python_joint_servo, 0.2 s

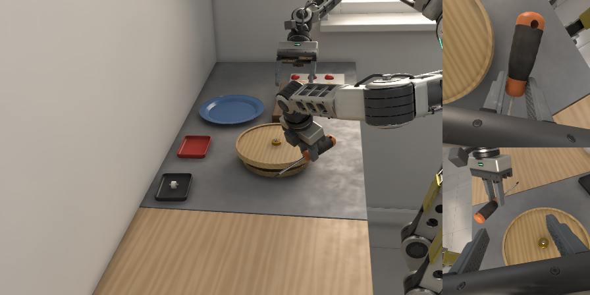R joints 118 30 -130 92 -1 37 -84, 481 3 1099, 0 82 -57, 100 -1 0, 81. L joints 103 51 -117 101 -61 65 -94, 419 178 976, -15 -36 -92, -75 65 -13, 27. Torso joints 462. Base. Camera 299 1350 1686, 25 -83 -50, -97 -25 -7
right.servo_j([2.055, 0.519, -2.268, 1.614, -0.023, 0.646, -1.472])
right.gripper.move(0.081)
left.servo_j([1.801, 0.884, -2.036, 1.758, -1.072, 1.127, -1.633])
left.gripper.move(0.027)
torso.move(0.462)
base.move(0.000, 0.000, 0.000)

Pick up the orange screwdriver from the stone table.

right.servo_j([2.053, 0.519, -2.268, 1.615, -0.023, 0.644, -1.473])
left.servo_j([1.772, 0.873, -1.981, 1.701, -0.943, 1.027, -1.454])
left.gripper.move(0.000)
